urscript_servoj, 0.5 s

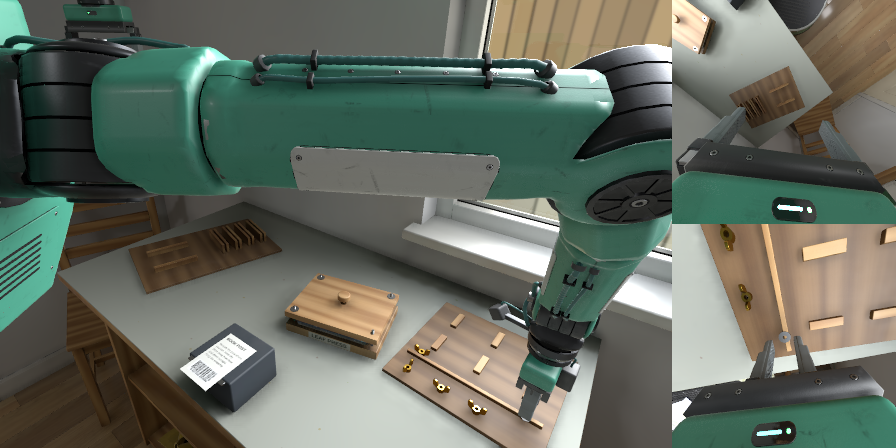R joints 70 101 -126 79 -68 37 -83, 189 -791 50, 0 1 -100, 75 -67 -1, 29. L joints 113 16 -93 80 111 -98 65, 605 19 541, 0 0 -100, 0 100 0, 110. Torso joints 822. Base. Camera -252 -444 614, 90 -1 -45, -1 -100 1
servoj([1.2236, 1.7614, -2.2076, 1.3748, -1.1828, 0.6466, -1.4497]) # right
rq_move(187) # right
servoj([1.9755, 0.2872, -1.6186, 1.3981, 1.9423, -1.7022, 1.1269]) # left
rq_move(0) # left
set_torso([0.822])
set_base([0.000, 0.000, 0.0000])

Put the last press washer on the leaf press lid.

servoj([1.1944, 1.6862, -2.2811, 1.3199, -1.0574, 0.5655, -1.5151]) # right
servoj([1.9722, 0.2891, -1.6204, 1.4034, 1.9399, -1.6979, 1.1293]) # left
set_torso([0.825])
set_base([0.000, 0.000, -0.0003])
